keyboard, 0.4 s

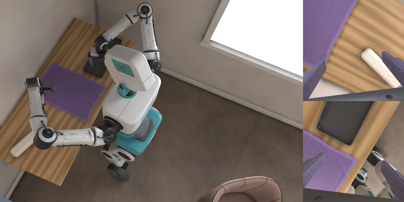R -116 1674 973, 0 100 1, 100 0 -4, 128. L -423 1614 663, 0 100 0, 23 0 -97, 128. Base. Camera 1863, 11 91 40, 99 -12 0

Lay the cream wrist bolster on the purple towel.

R> d2 f58 s49 e18 L> a51 f68 s66 q17
